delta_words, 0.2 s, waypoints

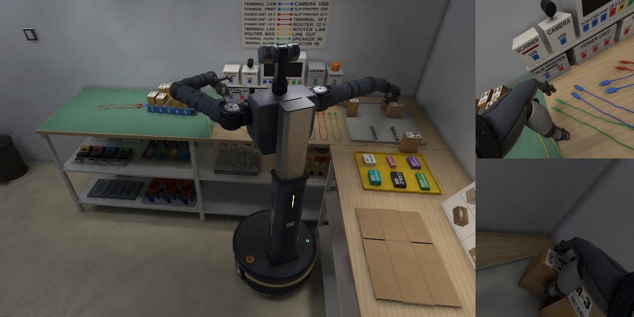R 979 1000 1859, 29 94 18, 79 -34 51, 67, tips 15 6 124, 24 88 126, 6 88 125, -10 40 66, -22 39 60. L -102 936 1793, 22 97 -3, -16 0 -99, 89, tips 15 5 124, 24 -99 125, 6 -99 125, -10 -40 66, -21 -40 59. Base. Camera 1091, -2 62 78, 100 3 0

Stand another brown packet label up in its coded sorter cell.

R down 1 close 1t500500500i500500500m500499501l500500500 L right 0 close 1t500500500i500500500m500500500r500500500l500500500 B500500500
